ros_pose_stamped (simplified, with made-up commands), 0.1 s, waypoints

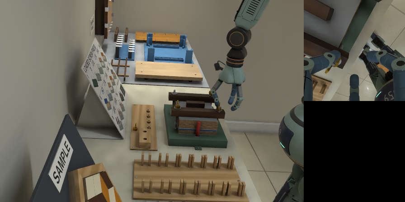R 303 -76 126, 2 0 -100, -99 -10 -2, 51, tips 0 -36 147, 28 16 147, -28 16 146. Base. Camera 471 1237 671, 8 -92 -40, -99 -11 7
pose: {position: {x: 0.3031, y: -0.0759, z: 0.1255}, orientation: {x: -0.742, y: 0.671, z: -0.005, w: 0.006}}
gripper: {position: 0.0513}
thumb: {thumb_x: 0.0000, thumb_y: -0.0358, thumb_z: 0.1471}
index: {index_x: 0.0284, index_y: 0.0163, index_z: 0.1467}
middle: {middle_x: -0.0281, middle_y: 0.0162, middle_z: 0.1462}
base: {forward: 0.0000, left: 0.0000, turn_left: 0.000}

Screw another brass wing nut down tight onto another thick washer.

pose: {position: {x: 0.2947, y: -0.0702, z: 0.1256}, orientation: {x: -0.724, y: 0.690, z: -0.002, w: 0.003}}
gripper: {position: 0.0367}
thumb: {thumb_x: 0.0000, thumb_y: -0.0216, thumb_z: 0.1431}
index: {index_x: 0.0282, index_y: 0.0158, index_z: 0.1471}
middle: {middle_x: -0.0286, middle_y: 0.0158, middle_z: 0.1471}
base: {forward: 0.0000, left: -0.0001, turn_left: 0.000}
